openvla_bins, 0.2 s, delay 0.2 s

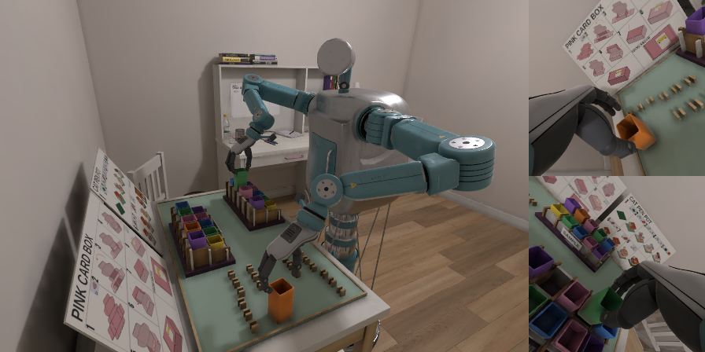R -99 -27 1137, -5 91 41, -89 14 -43, 39, tips 16 17 125, 24 72 125, 7 71 126. L 38 230 633, -1 93 37, 82 -20 54, 63, tips 15 -8 124, 24 -86 126, 7 -86 126. Base. Camera 564, 2 -93 -37

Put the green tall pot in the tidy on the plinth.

128 142 133 128 128 128 66 128 128 128 128 128 128 128 128 128 128 128 128 128 128 128 169 128 128 128 128 128 128 128 128 128 128 128 128
